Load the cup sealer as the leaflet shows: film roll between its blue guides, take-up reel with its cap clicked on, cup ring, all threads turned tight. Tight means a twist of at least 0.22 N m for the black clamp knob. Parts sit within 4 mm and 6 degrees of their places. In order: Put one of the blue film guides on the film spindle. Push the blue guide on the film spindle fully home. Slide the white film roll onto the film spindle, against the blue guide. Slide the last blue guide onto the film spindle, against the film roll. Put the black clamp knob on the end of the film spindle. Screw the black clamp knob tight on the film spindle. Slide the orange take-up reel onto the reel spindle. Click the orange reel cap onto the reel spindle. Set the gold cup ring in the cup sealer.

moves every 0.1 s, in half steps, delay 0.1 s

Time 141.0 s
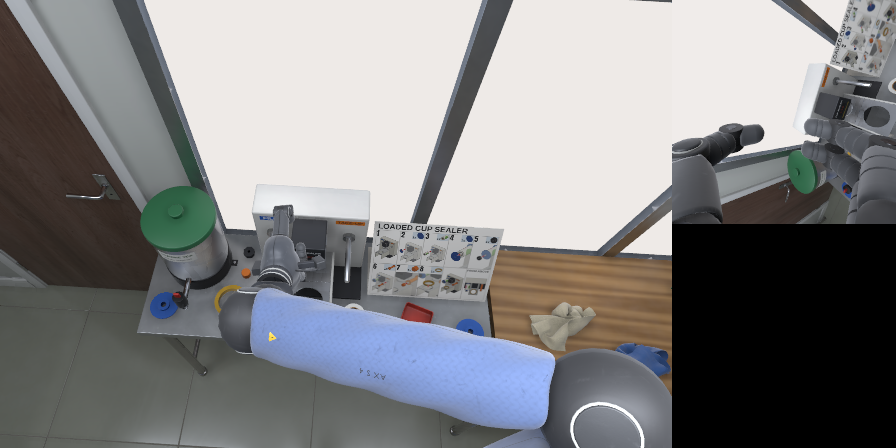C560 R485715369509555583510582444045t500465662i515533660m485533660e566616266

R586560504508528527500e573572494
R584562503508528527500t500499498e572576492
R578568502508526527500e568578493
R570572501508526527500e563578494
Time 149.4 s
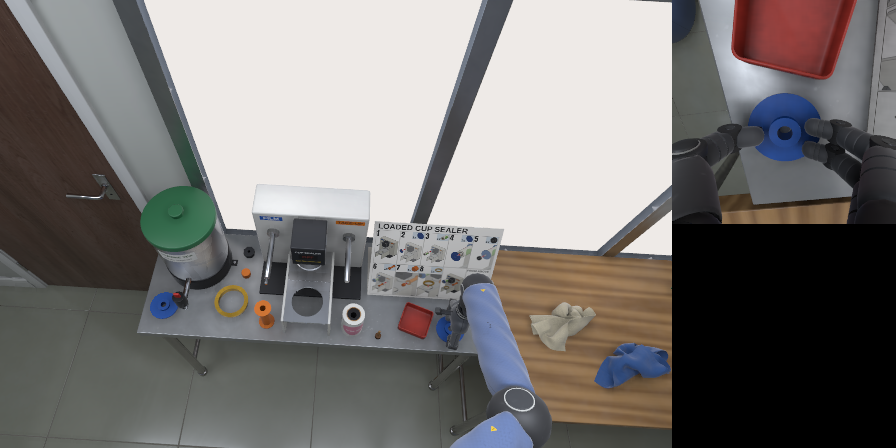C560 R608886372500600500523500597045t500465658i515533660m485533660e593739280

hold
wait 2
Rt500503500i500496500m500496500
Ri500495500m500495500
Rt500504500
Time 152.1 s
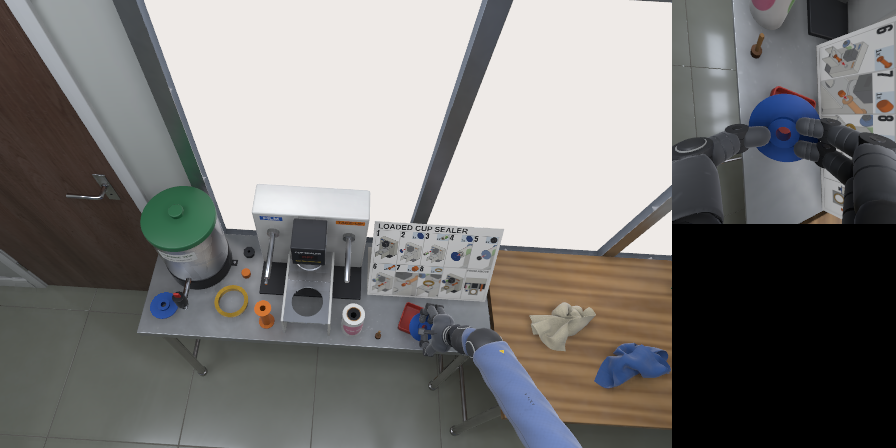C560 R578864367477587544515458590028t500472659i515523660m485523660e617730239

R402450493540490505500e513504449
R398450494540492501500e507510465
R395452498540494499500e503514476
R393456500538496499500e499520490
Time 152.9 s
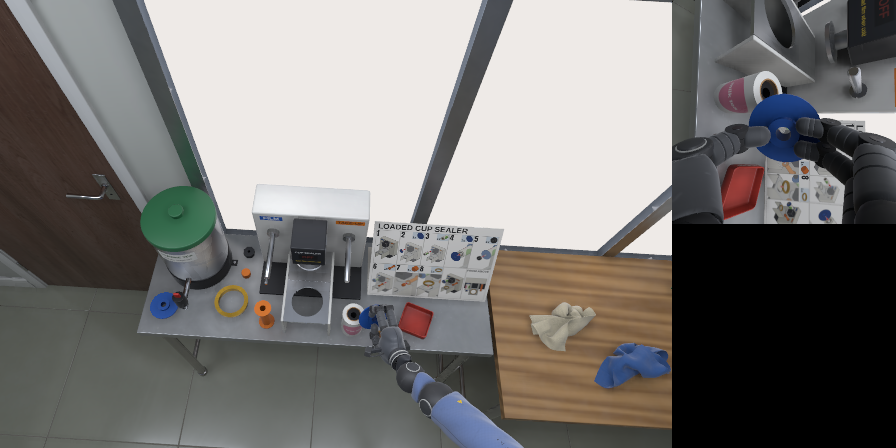C560 R535844367473553580507418557028t500472660i515523660m485523660e619734228

R386466507533506492500e467572552
R384468509533508492500e458586559
R384470509531510492500e447596567
R384472509531514492500e432610574
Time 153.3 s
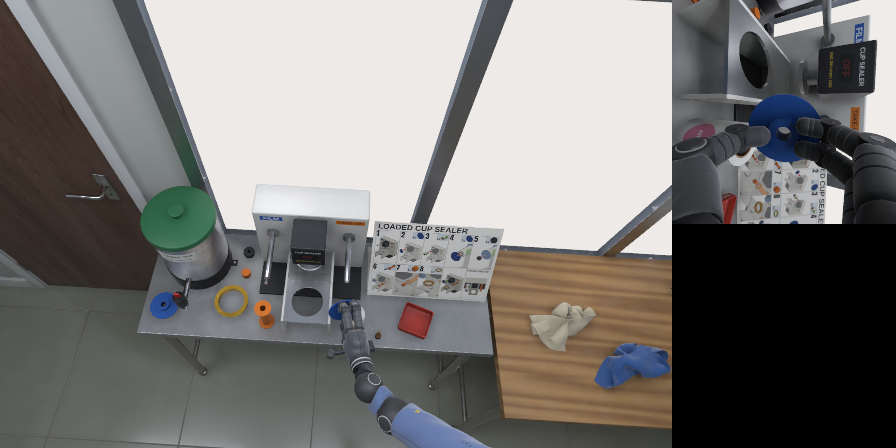C560 R512836369480535591505407537028t500472660i515523660m485523660e613748239

R384474511529516492500e415624575
R388478509527516492500e402628570
R394480510525518493500e392628564
R400484509525518495500e383622557
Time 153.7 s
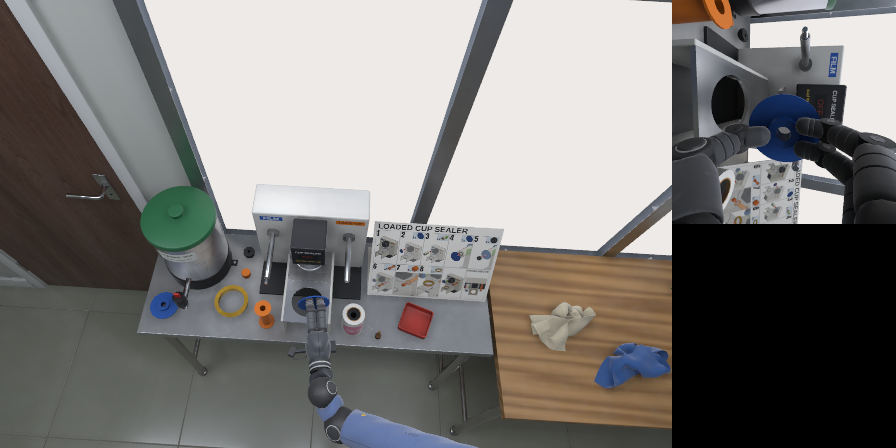C560 R489831372491518598502402518028t500472660i515523660m485523660e597771254

R400484509523518495500
R410486506521516495500t500511494i500493497m500493497e382616522
R429490505517514496500e402604495
R451494502510510499500e429576484
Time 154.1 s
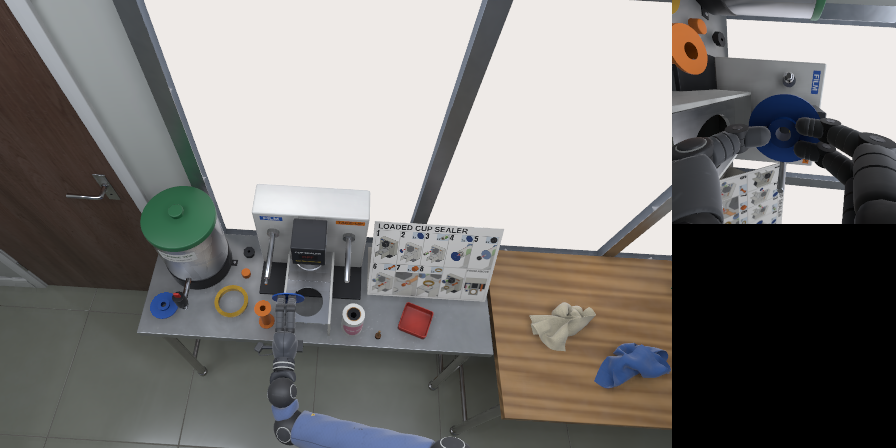C560 R471828374502504600500400504028t500472659i515523660m485523660e573795263

R476494501506506501500e463538489
hold
hold
hold
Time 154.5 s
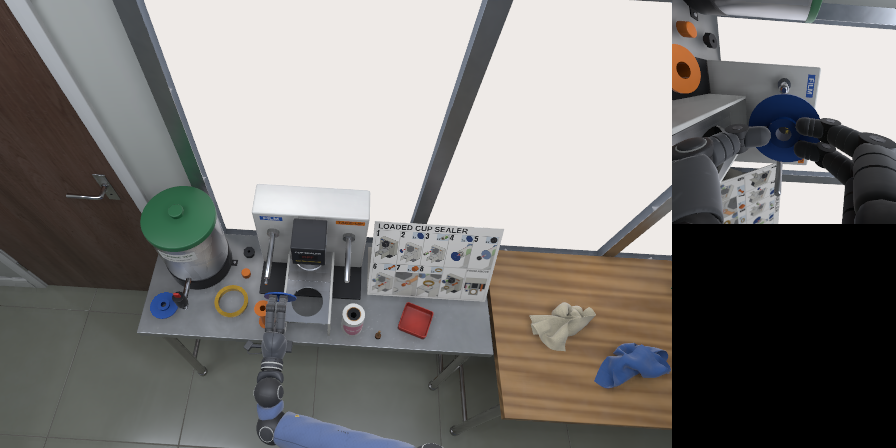C560 R467827374506501600500400501028t500472659i515523660m485523660e563805260

R496498497
hold
hold
R496498497
R496498497
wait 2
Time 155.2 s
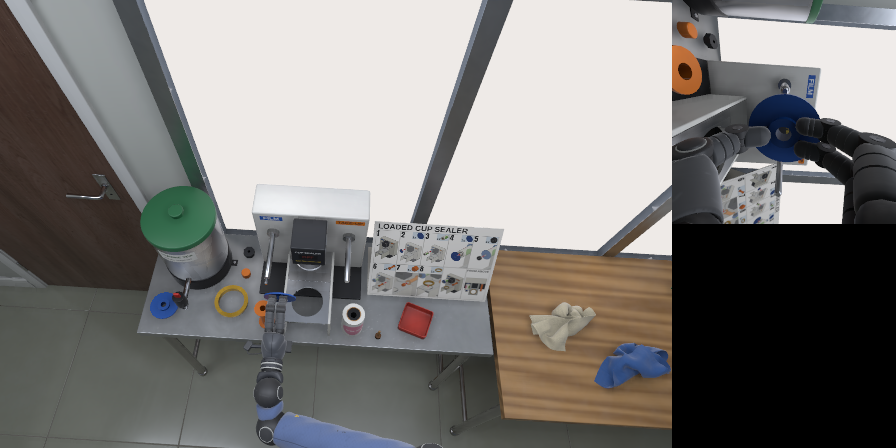C560 R466827374506501600500400501028t500472659i515523660m485523660e563806261

R488496502498500500500e494506497
R475496507494500499500e485516494
R460498511490500499500e471528492
R453498516488502500500e463536489
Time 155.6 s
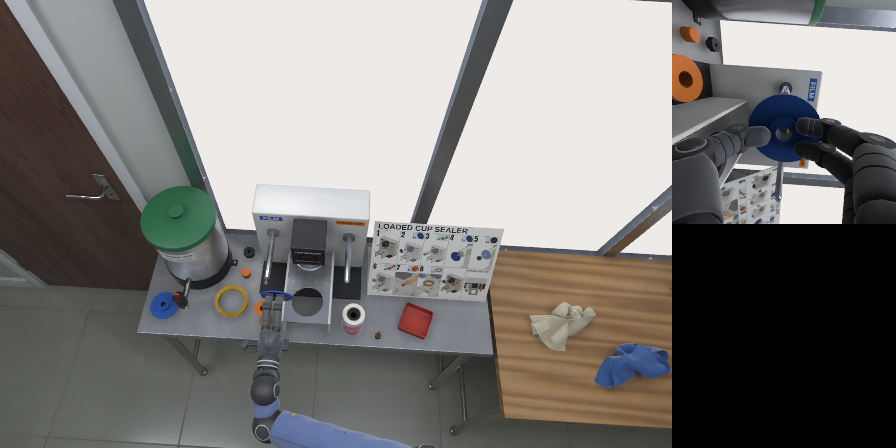C560 R463827376506503600500400503028t500472659i515523660m485523660e561808260

R455498520490500501500e458538484
R465498521492500501500e464534481
R481498524e474526482
R492498527498500500500e489510494
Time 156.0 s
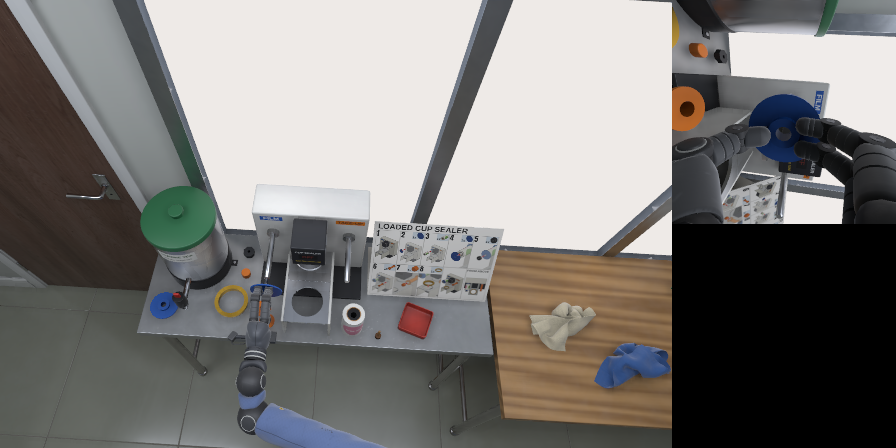C560 R455828381507511599501401511028t500472659i515523660m485523660e552816257

R499496526
R499496526
R500498526
R500496530
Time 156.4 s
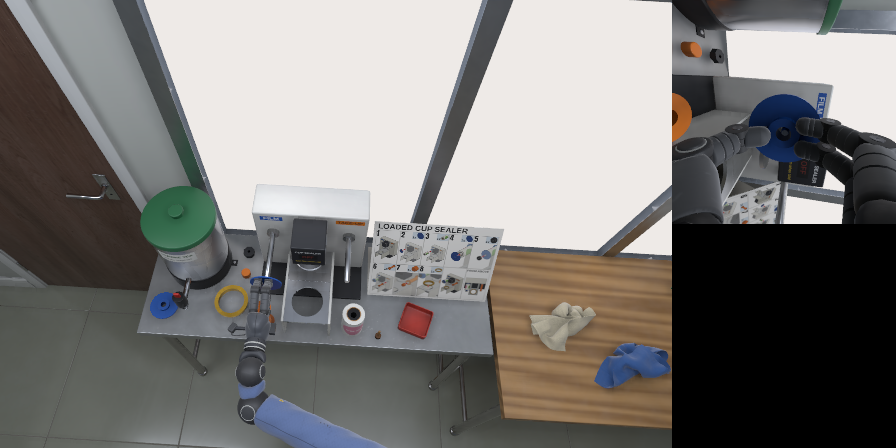C560 R455828387507511599501401511028t500472659i515523660m485523660e549817257

R500496542e503484525
R500498559e500480532
R501498567e497480536
R501496569e495482534
